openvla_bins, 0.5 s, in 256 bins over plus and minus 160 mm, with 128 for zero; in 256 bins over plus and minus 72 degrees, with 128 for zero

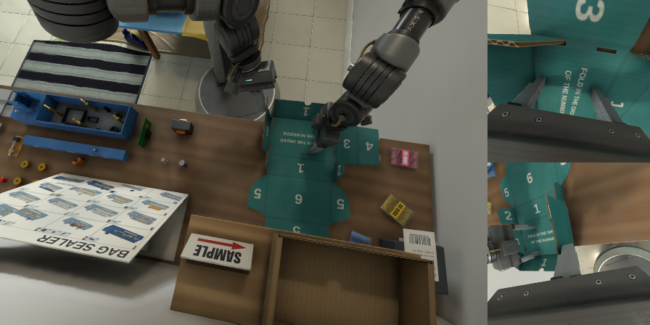R 49 -155 614, 30 55 77, -93 0 37, 0. L 224 -82 698, -12 22 97, -21 95 -25, 84. Base. Camera 1456, -3 -26 -97

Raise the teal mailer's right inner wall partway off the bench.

132 122 100 128 128 129 0 129 128 127 128 128 128 196 128 128 128
